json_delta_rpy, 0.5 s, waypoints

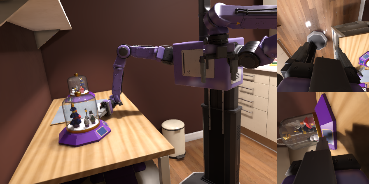R 528 -428 51, 88 43 -18, -16 -8 -98, 1. L 360 250 303, 0 0 -100, 71 -71 0, 94. Base. Camera 1021 620 459, -60 -77 -24, -77 63 -10

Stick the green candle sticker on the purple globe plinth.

{"right": {"position": {"x": 1.9, "y": 0.9, "z": -13.6}, "rotation": {"roll": -3.2, "pitch": 6.9, "yaw": 0.0}, "grip": 0.05}, "left": {"position": {"x": 2.0, "y": 0.0, "z": -0.8}, "rotation": {"roll": 0.0, "pitch": 0.1, "yaw": 0.0}}}
